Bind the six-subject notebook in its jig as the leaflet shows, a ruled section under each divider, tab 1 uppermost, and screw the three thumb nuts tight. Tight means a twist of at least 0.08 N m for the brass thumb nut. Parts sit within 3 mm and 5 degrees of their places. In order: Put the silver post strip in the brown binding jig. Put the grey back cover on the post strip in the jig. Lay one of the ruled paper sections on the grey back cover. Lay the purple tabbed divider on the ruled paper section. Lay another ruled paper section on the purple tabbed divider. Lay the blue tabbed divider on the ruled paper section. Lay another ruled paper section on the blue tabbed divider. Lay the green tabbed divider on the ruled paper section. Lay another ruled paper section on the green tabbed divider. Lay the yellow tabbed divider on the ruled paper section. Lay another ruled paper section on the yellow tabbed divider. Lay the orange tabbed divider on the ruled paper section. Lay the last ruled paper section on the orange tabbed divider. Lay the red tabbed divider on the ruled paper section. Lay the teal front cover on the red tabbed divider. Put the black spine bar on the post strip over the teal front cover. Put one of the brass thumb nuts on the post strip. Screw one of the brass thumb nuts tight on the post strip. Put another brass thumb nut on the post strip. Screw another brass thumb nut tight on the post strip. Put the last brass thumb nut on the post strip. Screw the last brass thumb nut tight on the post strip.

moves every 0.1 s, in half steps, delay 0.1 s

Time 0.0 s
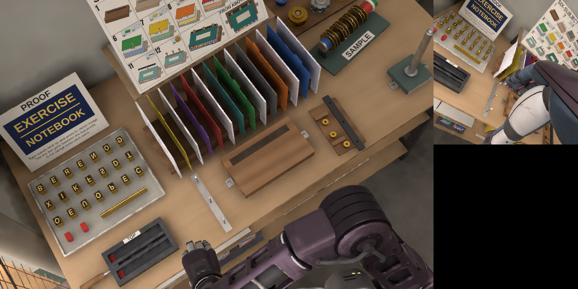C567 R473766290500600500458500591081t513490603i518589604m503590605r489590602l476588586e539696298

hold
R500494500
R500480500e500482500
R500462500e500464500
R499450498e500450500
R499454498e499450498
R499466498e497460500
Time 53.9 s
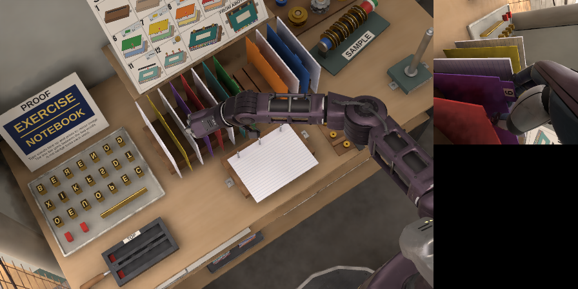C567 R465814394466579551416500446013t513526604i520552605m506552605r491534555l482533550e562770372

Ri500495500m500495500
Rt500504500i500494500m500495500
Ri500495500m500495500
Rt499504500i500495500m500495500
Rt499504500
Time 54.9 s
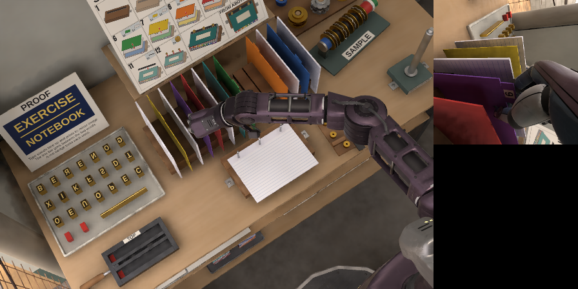C567 R465814393466579551416500446000t513534604i519542605m505542605r491534553l482533548e562770372

R500496497t505533479r500500498
R500494497r500500498l500500498
R500490497
R500482497r500500498l500500498
R500458497e499472508
R500432497
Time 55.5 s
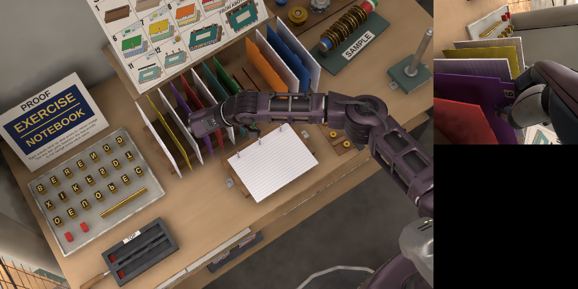C567 R465813393466579551416500446000t513534604i520542605m505542605r492534550l482533545e562769372

R500404497r500501498l500501499
R500386497
R500374497
R499376496
R502382496503498500500e497434500
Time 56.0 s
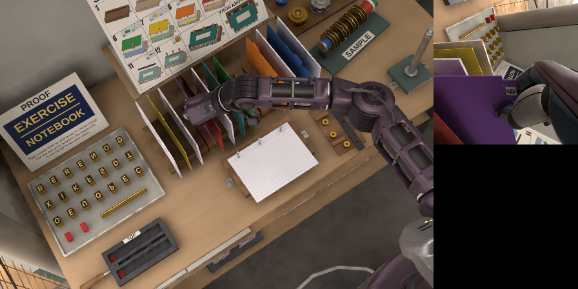C567 R465792393466579551416500446000t512534603i520542605m505542605r492535548l482534544e563757375

R508392494506496498500
R524422489515488496500
R539454482523478494500
R549484479531472494500
R552496479534472491500
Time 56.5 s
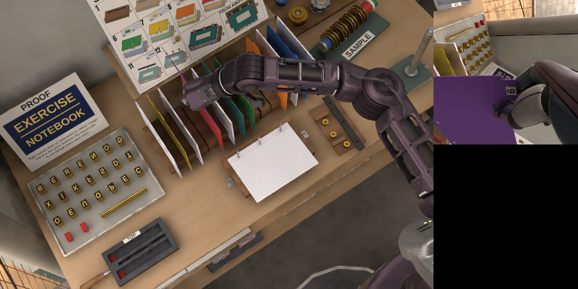C567 R469770392464575555420506440000t512534603i520542605m505542605r492535548l482534544e566746376

R551502477534472491500
R551506477534472491500
R551510477532470492500
R551512477532470492500t506533479m498482487r500501499l500501499
R551514477531472491500
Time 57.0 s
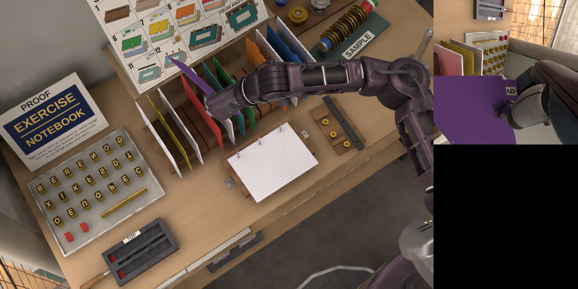C567 R480770388454561565437529428000t512534603i520542605m505542605r492535548l482534544e578745380

R551514480531472491500e547492508
R551518480532472492500
R552520479532470492500
R551524477532472492500
R552526479531472491500
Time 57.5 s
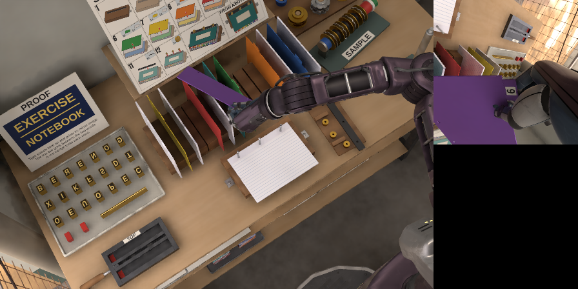C567 R492774384442547567456551426000t513534603i520542605m505542605r492535547l482535543e590744382

R551528480532472492500
R551528480532470492500
R551530480534470491500
R551532480534472491500
R552534482532472492500
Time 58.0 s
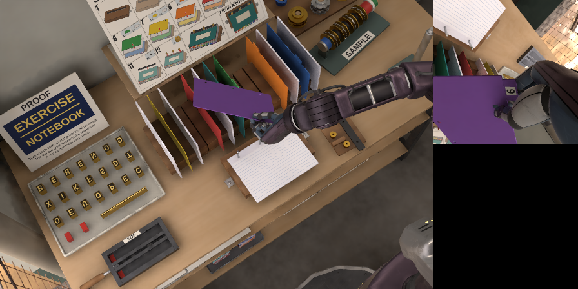C567 R504780379429534562477572434000t513534603i520542605m505542605r492535547l482535543e602747383

R552536482532472492500
R552538482531472491500
R549540481531472491500
R549544481532472492500
R550548483532472492500
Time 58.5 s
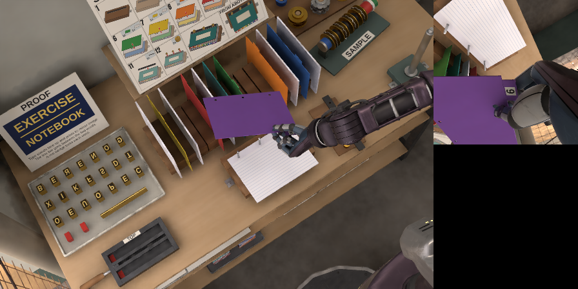C567 R515787376419525553494587450000t513534603i520542605m505542605r492535547l482535543e613750381

R550560483532472492500
R546570484529474492500
R539580485525478493500
R533584487521482494500
R530586489519484495500
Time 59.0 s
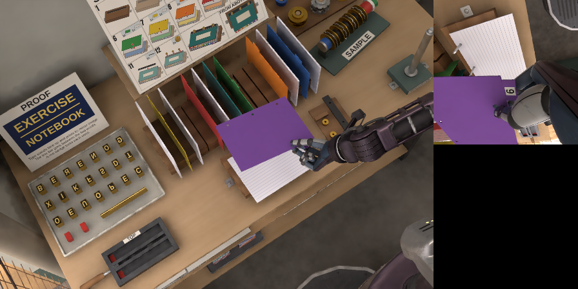C567 R526801372410518540508596474000t513534603i520542605m505542605r492535547l482535543e623757379

R525580490518486496500
R518566494512490498500
R509546495
R503524498502498499500
hold
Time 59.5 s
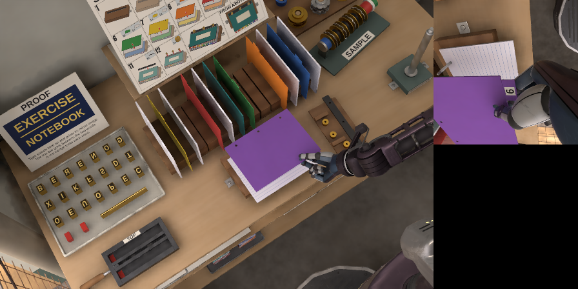C567 R532819370406516531513598488000t513534603i520542605m505542605r492535547l482535543e626765376

hold
hold
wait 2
R497498500
hold
R497500500
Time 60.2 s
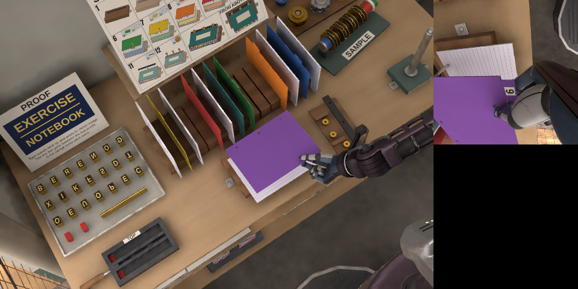C567 R532821369406516531513598488000t513534603i520542605m505542605r492535547l482535543e626765376

hold
hold
hold
R499510498497502500500
R500520497493502498500e494498502
R502528499489502496500
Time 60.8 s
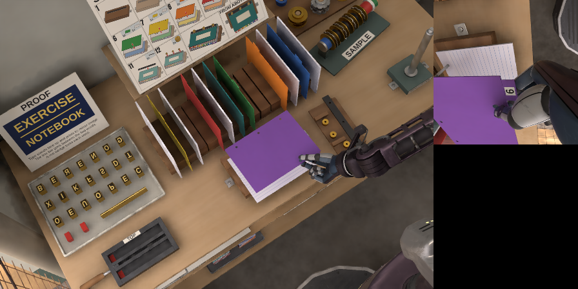C567 R532822370407517531513598487000t513534603i520542605m505542605r492535547l482535543e626766377

R502528499489500496500
R500526497
R500520497
R499512498500496500500
R500506500500494500500
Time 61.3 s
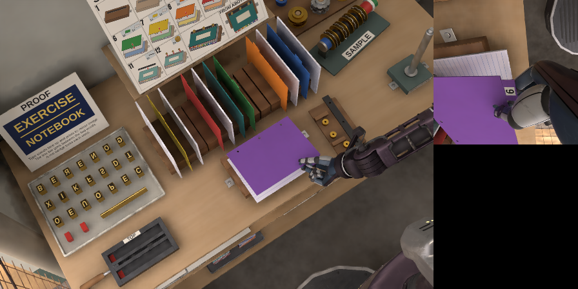C567 R532828370407521530515597481000t513534603i520542605m505542605r492535547l482535543e624766377

R499502498500502500500
R499502498500512497500
R498500497499510496500
R497498500497500492500
R497510500495494494500
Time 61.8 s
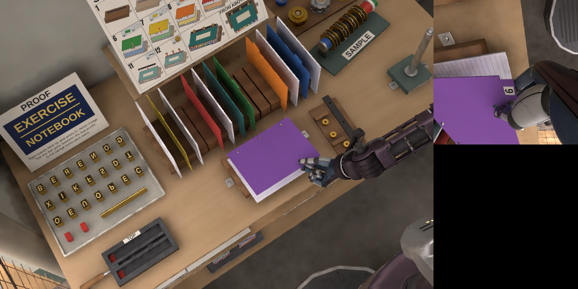C567 R532828370408522533516597480000t513534603i520542605m505542605r492535547l482535543e623767377

R497528500495496497500
R499540498495498497500
R499540498t507533479r500501500
R499526498
R499512498
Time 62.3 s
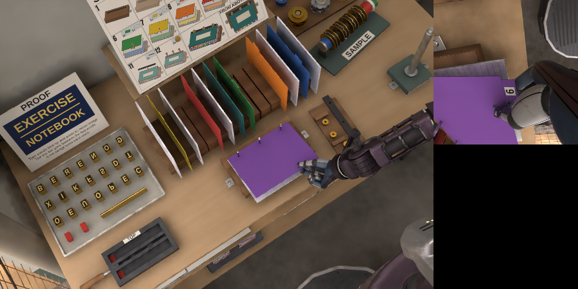C567 R532835370408527530520595477000t513534603i520542605m505542605r492536547l482535543e621768378

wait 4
R499498498t505526487i495486493m498486491
Rt502509497i498495498m499495497
R499496498t500499500i500501500m500501500
R499494498t500497500i500504500m500503500
R500492497t500496500i501507501m500505500
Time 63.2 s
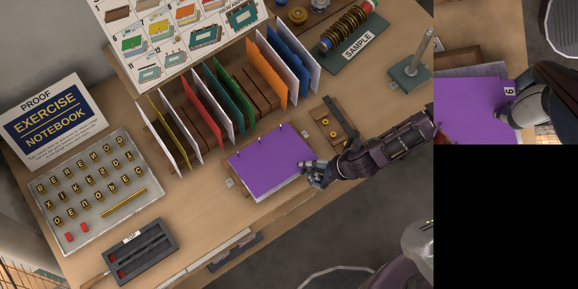C567 R532836370408527530520595477000t513533604i520543605m505543605r492536547l482535543e620769378

R502494493t500493500i501511500m500509500r500498502l500499503
R509498485t500495500i499508500r500499503
R517502476t500497500i499503499m500504500r500498506l501498505
R522504470l500500503
R524504469r500500503l500500503
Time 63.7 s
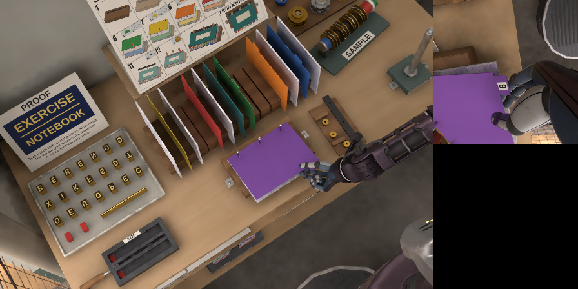C567 R534835367408527530520595477014t513526604i520553605m505553605r492534552l482533547e622769377

R525498467r500500502
R522490470r500500502l501499502
R515474478
R506460488497502500500
R488454502491508502500
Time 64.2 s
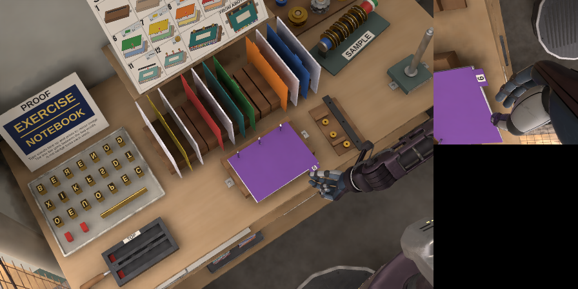C567 R539833361408527530520595477014t513526604i520552605m505553605r492534555l482533550e626770375

R473456514482516504500
R460458524477524506500
R454458529472530507500
R451464529471530508500
R451470529469530506500
